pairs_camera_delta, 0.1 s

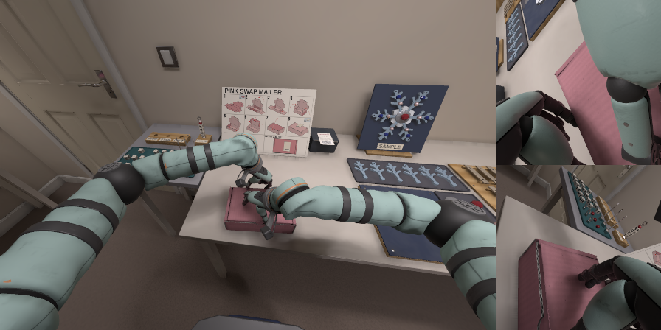R 24 147 512, 1 70 71, -66 -53 53, 81, tips 11 -7 104, 18 89 104, 3 91 105. L 34 81 593, -26 61 75, -96 -7 -27, 38, tips 12 -5 104, 12 -73 105, 5 -37 61. Base. Camera 541, -2 -71 -70

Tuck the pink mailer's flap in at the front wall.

R: position x=-1 y=+3 z=+3 rotation rx=-3.1 ry=+1.7 rz=-2.1 thumb thumb_x=+0 thumb_y=-2 thumb_z=-1 index index_x=+0 index_y=+0 index_z=+0 middle middle_x=+1 middle_y=-1 middle_z=+0 | L: position x=+0 y=+1 z=+0 rotation rx=+0.0 ry=+0.0 rz=+0.1 grip=-1 thumb thumb_x=+0 thumb_y=-1 thumb_z=+0 index index_x=+1 index_y=-1 index_z=+0 middle middle_x=+0 middle_y=+0 middle_z=+2 | base forward=+0 left=+0 turn_left=+0.0
